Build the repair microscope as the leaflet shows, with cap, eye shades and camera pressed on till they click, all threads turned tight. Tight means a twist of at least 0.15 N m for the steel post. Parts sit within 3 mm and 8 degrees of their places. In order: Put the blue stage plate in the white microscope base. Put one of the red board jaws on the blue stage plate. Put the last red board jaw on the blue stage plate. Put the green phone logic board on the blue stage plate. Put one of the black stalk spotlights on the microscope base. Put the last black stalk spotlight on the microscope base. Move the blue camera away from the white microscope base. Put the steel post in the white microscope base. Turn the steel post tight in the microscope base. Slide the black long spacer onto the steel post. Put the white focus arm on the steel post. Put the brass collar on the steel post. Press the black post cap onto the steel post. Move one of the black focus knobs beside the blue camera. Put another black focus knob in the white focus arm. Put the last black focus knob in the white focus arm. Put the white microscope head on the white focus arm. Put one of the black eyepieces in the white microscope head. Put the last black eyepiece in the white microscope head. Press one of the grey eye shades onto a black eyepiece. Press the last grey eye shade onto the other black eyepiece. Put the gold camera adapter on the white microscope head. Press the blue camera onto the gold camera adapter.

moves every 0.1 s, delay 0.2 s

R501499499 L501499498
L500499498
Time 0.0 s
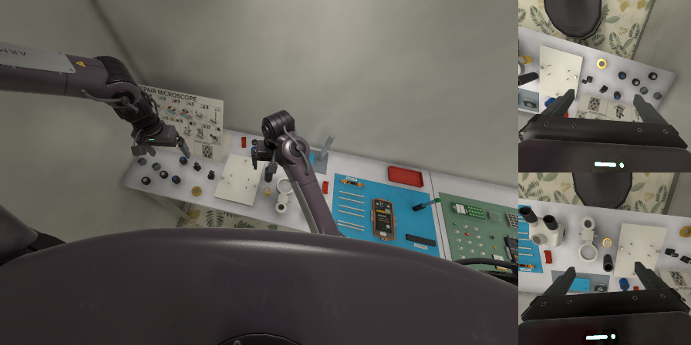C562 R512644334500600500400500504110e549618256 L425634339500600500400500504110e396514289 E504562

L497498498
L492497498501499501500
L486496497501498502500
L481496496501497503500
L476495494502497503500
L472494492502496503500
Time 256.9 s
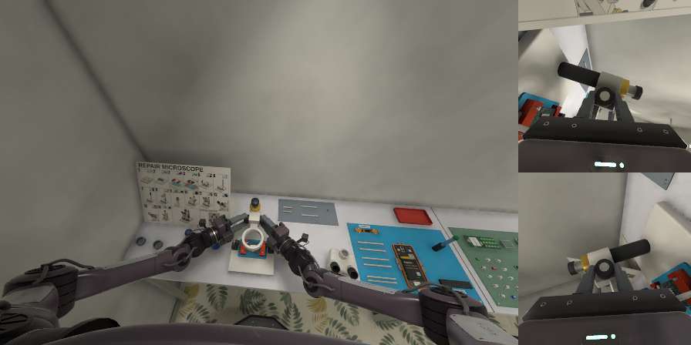C548 R504671346441519579499597476034e594609262 L487671347580516557502403524035e399601266 E505548

hold
hold
R500499499500500500512 L501499499500500499519
hold
hold
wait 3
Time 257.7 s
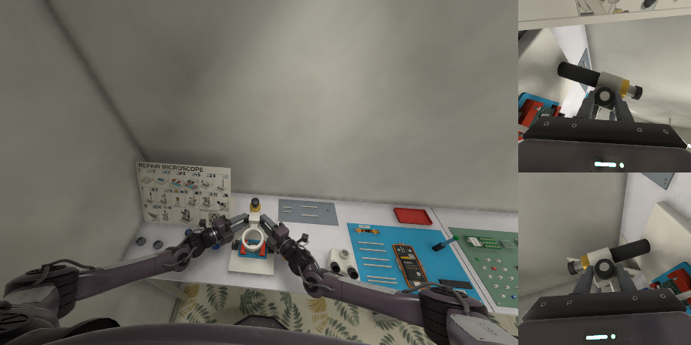C548 R503671346441519579499597476046e594609262 L487671347580515557502403524045e400602266 E505548

hold
R505500498 L496499499
R510500498500499501500 L491499499
R515500497 L485499500
R518499497 L482500500
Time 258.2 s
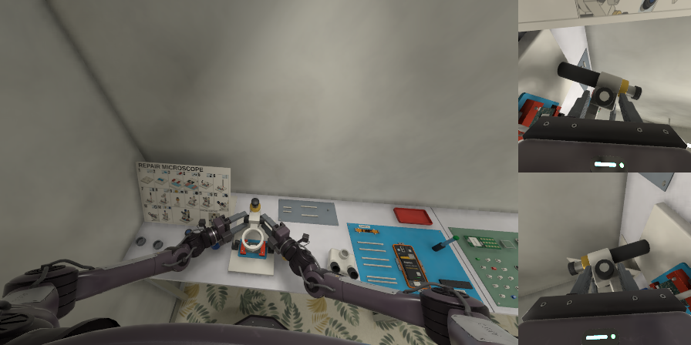C548 R506671346441519578499597476046e595608262 L485671347580515557501403524054e399601265 E505548

R519500496499500498500 L484500500500500501500
R518500495498499495500 L488500498498501502500
R527500489494497486500 L481503491490503507500
R542501481488495475500 L468508482481505513500
R552501474484493469500 L458511476475506517500
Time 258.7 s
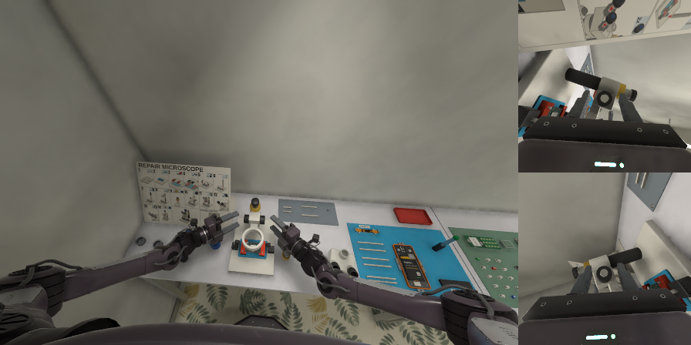C548 R517671343442529576509595471046e606602260 L476672345581523554507405530054e393596264 E505548

R554501470483490468500 L454512472473506520500
R555501470482487468500 L452512471472505521500
R557501470480486469500e521457500 L450512471472504522500
R558500470479485471500e513465504 L450511471473503523500
R558499470478483472500 L450509471474503524500
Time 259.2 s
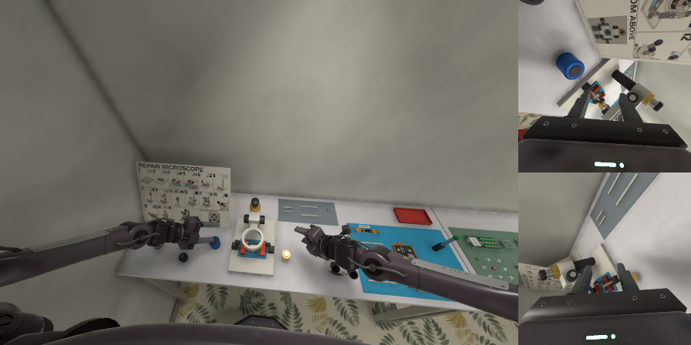C547 R549672327465582545570555454046e625576258 L448679329564574519542445572054e381575265 E505548

R555497471477483475500 L453508473476502523500
R551496473478485479500 L458507476479501521500
R542499477481487483500 L468507481484501517500
R532502482485490488500 L476508486489501514500
R519505489491494493500 L487509492494501508500
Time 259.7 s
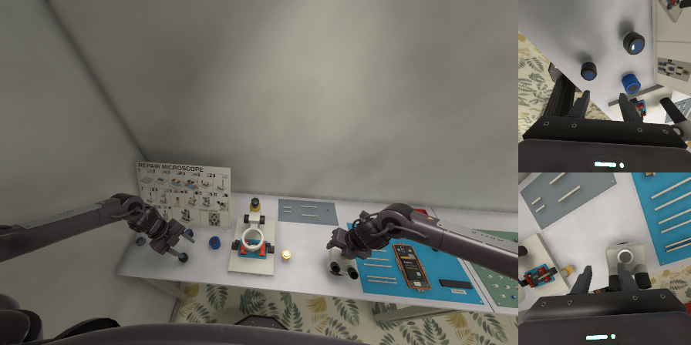C548 R576671314496600505594506467046e626567263 L426683316533593485555494583054e382571271 E505548

R507508494496497497500 L495509496497500503500
R502506498 L499506497
R500502499
hold
hold
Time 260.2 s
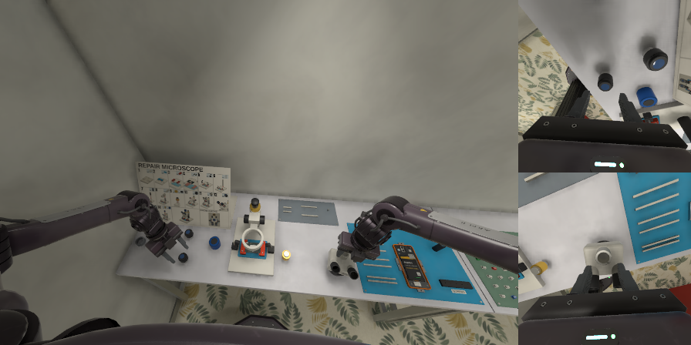C548 R580674312500600500596500471046e624568265 L424687315529594481555500583054e384573274 E505548

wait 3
R500500499500500500540
R500500499500500500540
R500499499500500500540
R500499499500500500540
R500499499500500500540
R501500499500500500529
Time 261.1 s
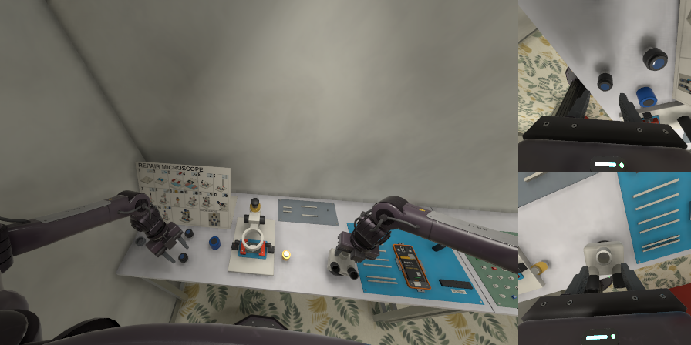C548 R579674312500600499596500471073e624568266 L424687315529594481555500583054e384573274 E505548

hold
hold
hold
hold
R500501498
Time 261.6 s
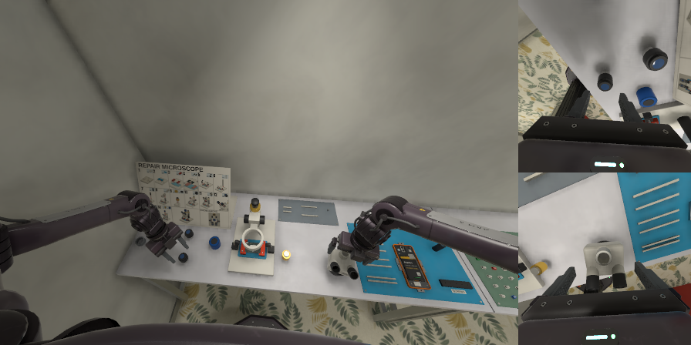C548 R580674312500600499596500471110e624568266 L424687315529594481555500583054e384573274 E505548

R500507498
R500515498
R500522498
R500526499
R500526499e492510508
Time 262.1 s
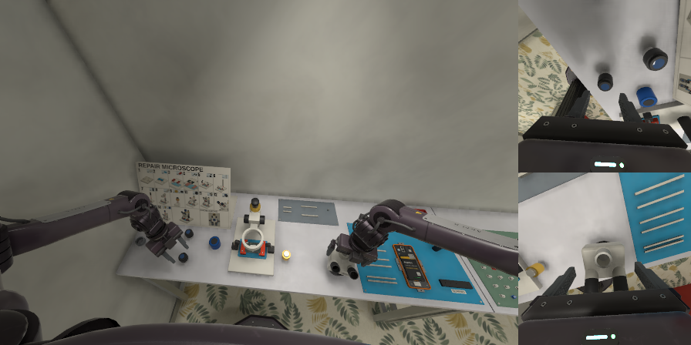C548 R579682312500600499596500471110e623571267 L424687315529594481555500583054e384573274 E505548

R500523499e492508508
R500518499
R500512499
hold
R500501498
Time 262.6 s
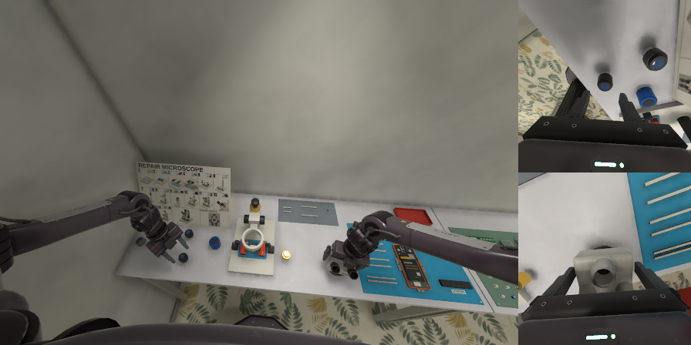C548 R580692312500600499596500471110e619575269 L424687315529594481555500583054e384573274 E505548

hold
hold
R500499500501500500460
R500499500501500500460
R500499499500500500460
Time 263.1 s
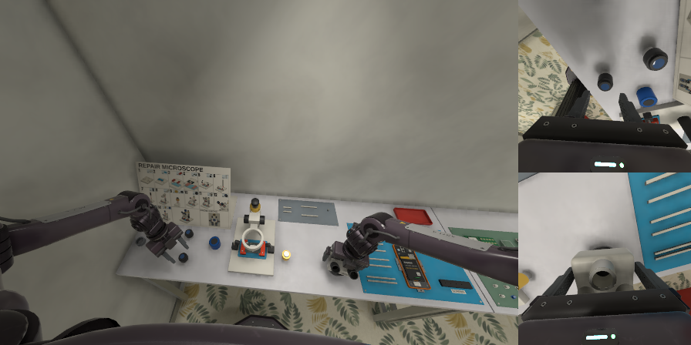C548 R579692312500600500596500471110e619576269 L424687315529594481555500583054e384573274 E505548

hold
R500499499500500500460
R501500499500500500460
R501500499500500500490
R501500499500500500490
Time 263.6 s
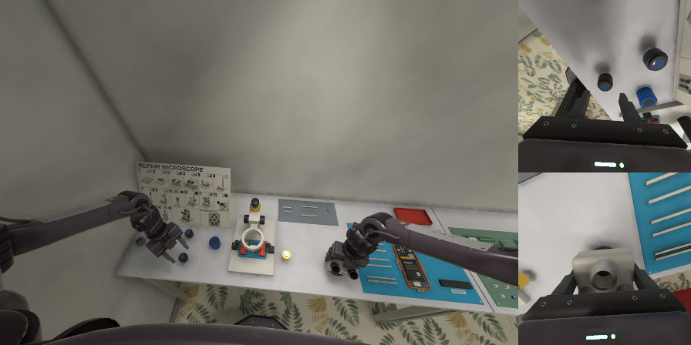C548 R579692312500600500596500471089e620576269 L424687315529594481555500583054e385574274 E505548

R501497499500500500490
R501491499
R496483500 L501499499
R484475502501499500500
R472469503500497500500
R459465507500496500500
